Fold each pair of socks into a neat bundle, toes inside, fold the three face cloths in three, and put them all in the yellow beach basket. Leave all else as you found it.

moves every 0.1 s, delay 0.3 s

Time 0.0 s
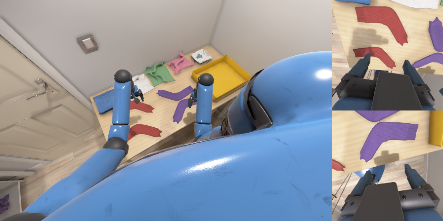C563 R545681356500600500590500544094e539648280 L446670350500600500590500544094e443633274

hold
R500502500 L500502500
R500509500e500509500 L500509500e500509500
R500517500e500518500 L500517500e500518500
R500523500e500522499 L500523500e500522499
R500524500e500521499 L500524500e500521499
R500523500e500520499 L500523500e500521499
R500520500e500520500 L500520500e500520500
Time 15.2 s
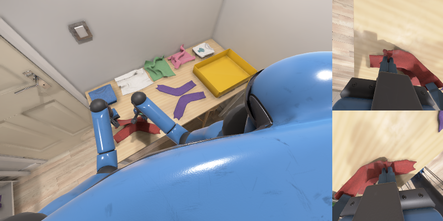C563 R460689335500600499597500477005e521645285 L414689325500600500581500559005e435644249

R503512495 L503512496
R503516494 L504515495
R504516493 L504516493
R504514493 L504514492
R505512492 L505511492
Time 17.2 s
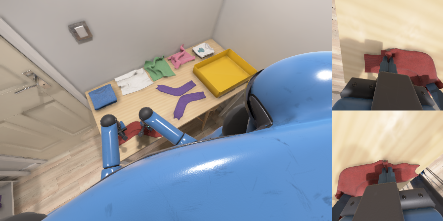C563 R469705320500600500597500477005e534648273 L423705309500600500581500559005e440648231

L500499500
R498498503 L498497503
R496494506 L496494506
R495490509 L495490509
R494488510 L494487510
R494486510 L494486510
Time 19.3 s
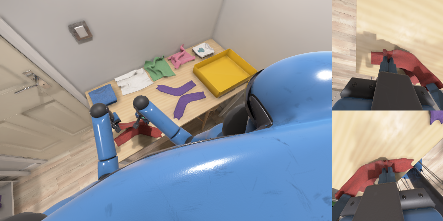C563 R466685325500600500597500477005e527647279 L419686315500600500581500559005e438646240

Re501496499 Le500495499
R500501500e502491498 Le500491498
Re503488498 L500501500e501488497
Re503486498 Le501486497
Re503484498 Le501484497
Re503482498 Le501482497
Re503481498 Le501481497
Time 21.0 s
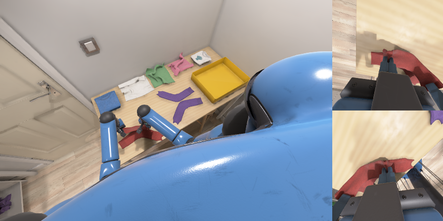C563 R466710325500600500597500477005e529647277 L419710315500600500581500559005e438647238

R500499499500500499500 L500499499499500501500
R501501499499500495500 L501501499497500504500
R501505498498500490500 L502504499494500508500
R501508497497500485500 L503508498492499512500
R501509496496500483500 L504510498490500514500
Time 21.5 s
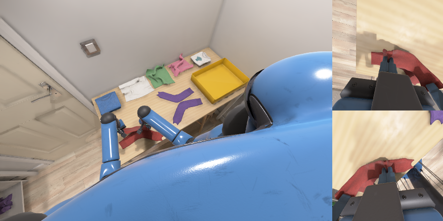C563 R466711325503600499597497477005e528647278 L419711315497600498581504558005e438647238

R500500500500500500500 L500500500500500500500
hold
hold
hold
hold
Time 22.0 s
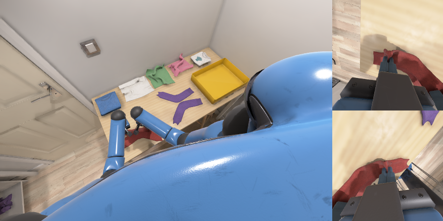C563 R466713324514599497596485478005e524646280 L420713314489599492580514558005e439646240

hold
hold
hold
hold
hold
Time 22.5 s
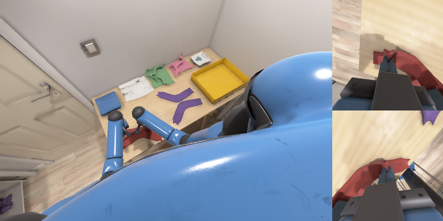C563 R466713324514599497596486478005e523646281 L420713314488599492580514558005e439646241

hold
hold
hold
hold
R501503499500500501500 L501503499
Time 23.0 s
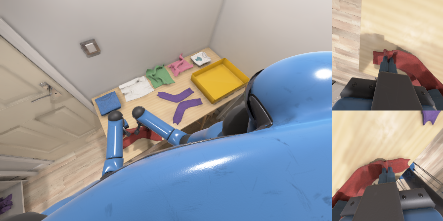C563 R466713324514599497596486478005e523646281 L420713314488599492580514558005e439646241

R501506497 L501506497501500499500
R502509496500500501500 L502509496501500498500
R504511495500500502500 L503511495
R506511493 L503511492
R507511491 L504511490
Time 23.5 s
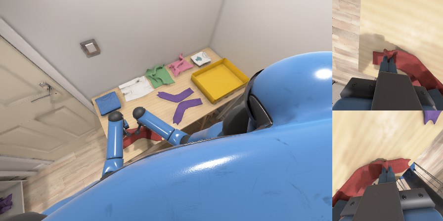C563 R466715323513599497597487478005e524646280 L420715314489599492580513558005e439647240

R507511490 L504511489
R508511489 L504511489
R508511489 L504511489
R508510490 L503511489
R507509492 L502509491
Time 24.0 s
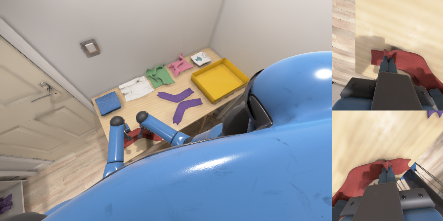C563 R470722318512599497597488477005e529647277 L422722308490599492580512558005e440647235

R504508495 L502508494
R501508497500500501500 L503508497501500498500
R498508499501500503500 L503508499502500497500
R496507499501500505500 L504507502504500496500
R495506500502500507500 L506506502504500495500
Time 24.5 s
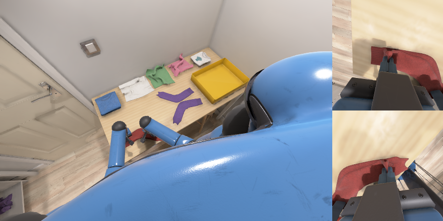C563 R473727315511599497597488477005e531648275 L424727304490599493580512558005e440648232

R495504500502500507500 L506504502504500495500
R496503500501500505500 L505503502503500496500
hold
R499501500 L500501500501500499500
hold
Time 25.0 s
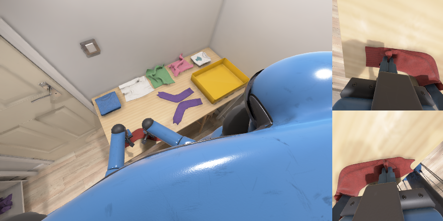C563 R471730315501600500597499477004e534648273 L427730305499600500581501559005e440648230

hold
hold
hold
R500500500500500500540 L500500500500500500540
R503500499500500500540 L498501498499500500540
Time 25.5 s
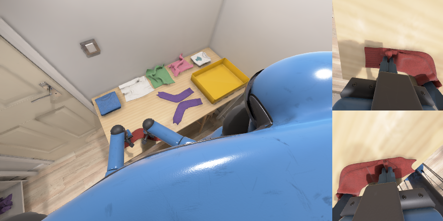C563 R470730315500600500597500477004e534648273 L427730305500600500581500559005e440648230

R507501498500500500540 L495501496499500500540
R510501498500500500540 L492501495500500500540
R510501497500500500540 L491501493500500500531
R510501497500500500528 L491501493
R510501498 L492501494
R508501499 L494501496
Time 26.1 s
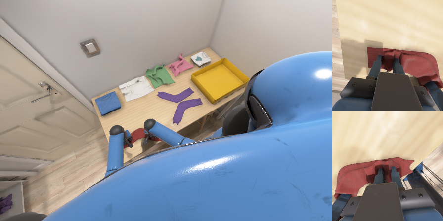C563 R474731314500600500597500477045e537648271 L424731303500600500581500559057e440648229

R505501499 L495501498
L497501499500500500497
L499501499500500500509
R501501500
hold
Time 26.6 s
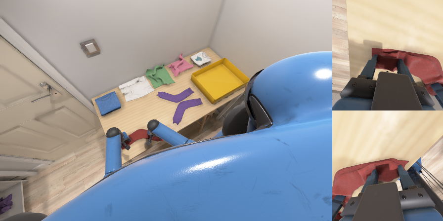C563 R477731313500600500597500477058e540648269 L421731301501600500581499559059e440648228

hold
hold
hold
hold
R501498499500500500497
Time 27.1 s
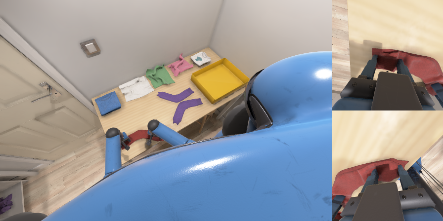C563 R477731313500600500597500477058e540648269 L421731301501600500581499559058e441648227

R501495499500500500508
R503495500
R505497499
R506499498
R506499499500500500497
R504499500500500500496
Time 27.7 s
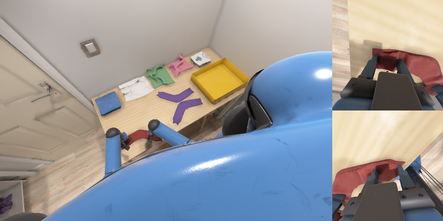C563 R479729312500600500597500477056e542648268 L421731301501600500581499559058e441648227

hold
hold
hold
R500500500500500500497
hold
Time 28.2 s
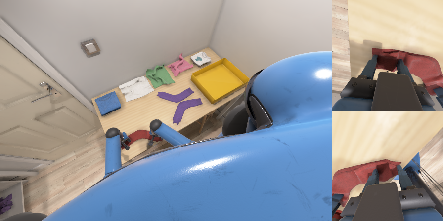C563 R481729312500600500597500477052e543648267 L421731301501600500581499559058e441648227

R500500499500500500497
hold
R500500500500500500497
hold
R500503500500500500497
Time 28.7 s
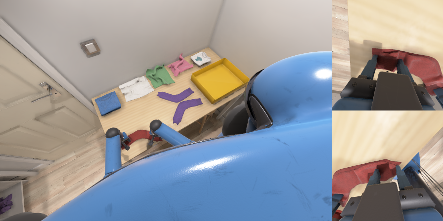C563 R481729312500600500597500477046e543648267 L421731301501600500581499559058e441648227

R500505500
R500505500500500500497
R499504500
R500503500500500500497
hold
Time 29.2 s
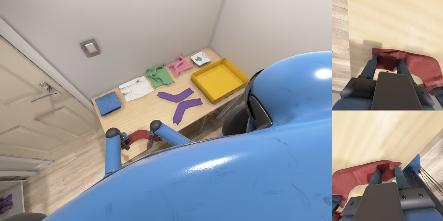C563 R481731312500600500597500477037e543648267 L421731301501600500581499559058e441648227

R501502500
hold
R501502500500500499497
R501501500500500499496
hold
R501501500500500499497
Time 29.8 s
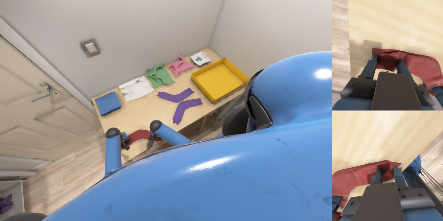C563 R480731312499600500597501477032e542648268 L421731301501600500581499559058e441648227

hold
R501502499500500500497
hold
R501501499499500499497
hold
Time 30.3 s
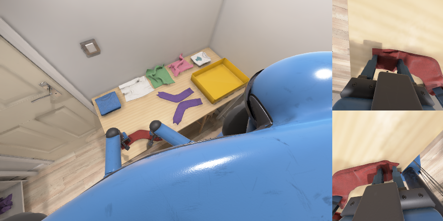C563 R480731312500600500597500477025e542648268 L421731301501600500581499559058e441648227

R501502500500500500497
hold
R501501499500500499497
hold
R501502500499500500497
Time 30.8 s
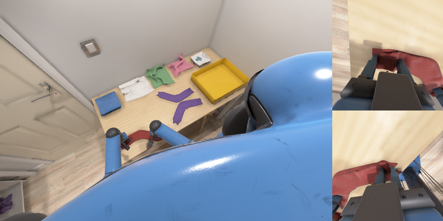C563 R480731312499600500597501477019e542648268 L421731301501600500581499559058e441648227

hold
R502501500500500499497
hold
R501502500500500500497
hold
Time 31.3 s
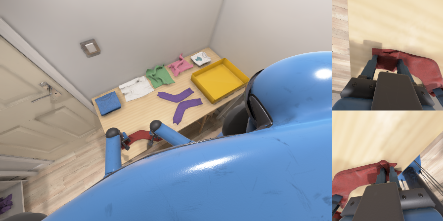C563 R480731312500600500597500477011e542648268 L421731301501600500581499559058e441648227

R501501499500500499497
hold
hold
hold
R499502500
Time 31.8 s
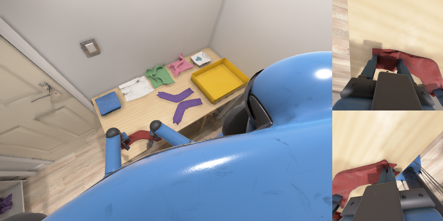C563 R480731312500600500597500477004e542648268 L421731301501600500581499559058e441648227

R498502500500500500508
R495501501
R493501502
R494502501
R496501501
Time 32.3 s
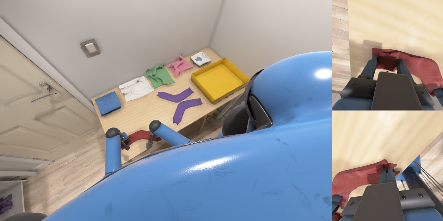C563 R479731313500600500597500477004e541648268 L421731301501600500581499559058e440648227

R498501500500500500508
hold
hold
R499501500 L500500500
R498498501 L500497500
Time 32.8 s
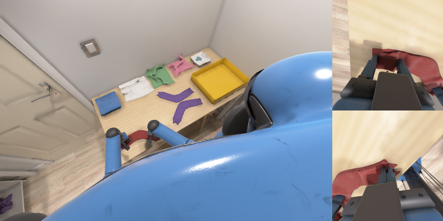C563 R477731313500600500597500477005e540648269 L421731301501600500581500559058e440648227

R496494501 L499493500
R494491501 L499488500
R493489501 L498485499
R492488502 L498485499
R492489502 L496485498
R490491503499497500500 L490486495
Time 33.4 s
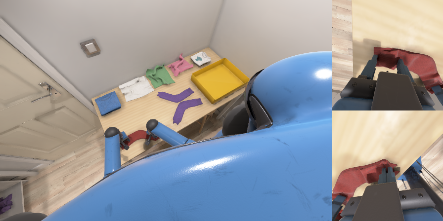C563 R475727313500600500597500477005e539648270 L420726300500600500581500559058e441648226

R489493503499494500500 L482486493
R488493503500492500500 L473486490
R487493503500491500500 L467487487
R489495503500491500500 L470490488
R492496502500493500500 L477492490
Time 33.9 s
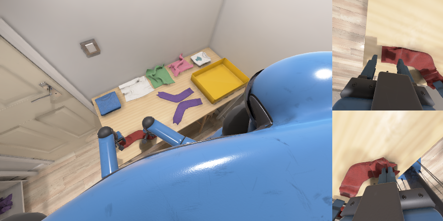C563 R469722315500600500599500485005e535648272 L412718297501600500581499559058e441648224

R497498501500496500500 L487495495
hold
hold
R500500500
R499500500
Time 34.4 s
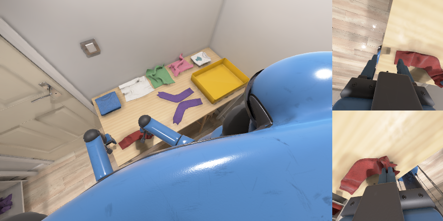C563 R466720316500600500600500496005e533648274 L402714293501600500581500559058e441648224

R496500500500497500500
R492501499500493500500
R489502499500491500500
R488502499500490500500
R488503498500492500500
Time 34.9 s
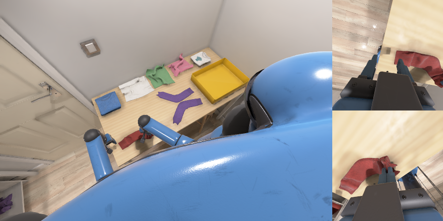C563 R464721316500600500600500502005e531648275 L402714293500600500581500559058e441648224

R488503498500494501500
R489505498
R490507499500499500500
R491508499
R492509499
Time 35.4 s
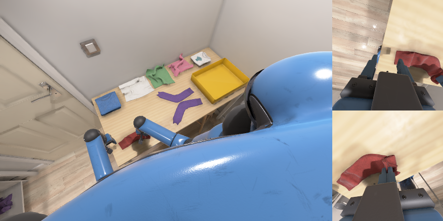C563 R457723315500600500599500514005e526647277 L402714293500600500581500559058e441648224

R493508499
R495506499
R497503500
hold
hold
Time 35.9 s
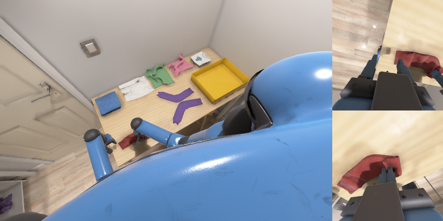C563 R454727314500600500599500514005e522646279 L402714293500600500581500559058e441648224

R500500500500500500517
R499501500
R498501499
R497501499
R496501499
R495501499
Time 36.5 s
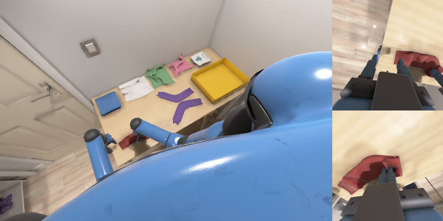C563 R453728314500600500599500514005e521646279 L402714293500600500581500559058e441648224

R494501499
R493501499
R491501499
R489500499
R489500498
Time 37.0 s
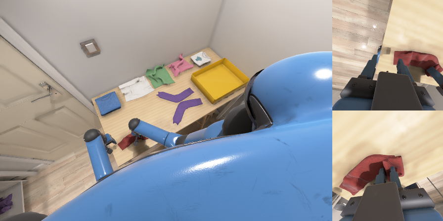C563 R449728314500600500599500514022e518645280 L402714293500600500581500559058e441648224

R488500498
R488501498
R487500499
R487500498
R487500498
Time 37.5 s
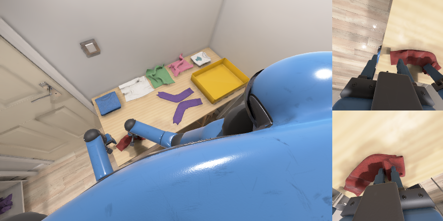C563 R443728313500600500599500514022e512643282 L402714293500600500581500559058e441648224

R489500499
R491498499
R494494499
R496488499
R497484500
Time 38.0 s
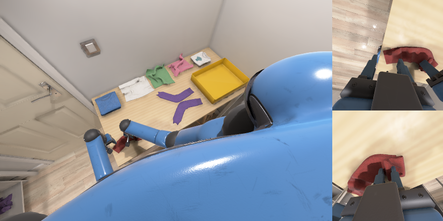C563 R437728312500600500599500514022e506641284 L402714293500600500581500559058e441648224

R500482500
R505484502
R512487505500499500500
R521488509500498500500
R530489512500497500500
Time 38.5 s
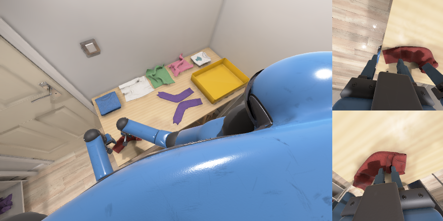C563 R438719313500600500599500514022e509642283 L402714293500600500581500559058e441648224

R537489516500496500500
R541490518500496500500
R543491518500496499500
R544492518500496499500
R541493517500496499500
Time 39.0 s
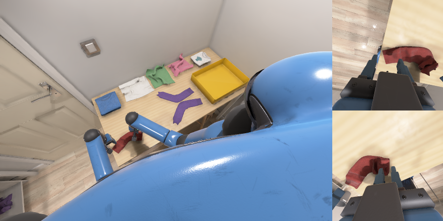C563 R456713321499600500598501521022e523646280 L402714293500600500581500559058e441648224

R537494516501497499500
R529496513501497500500
R521498509
R511499505500499499500
hold
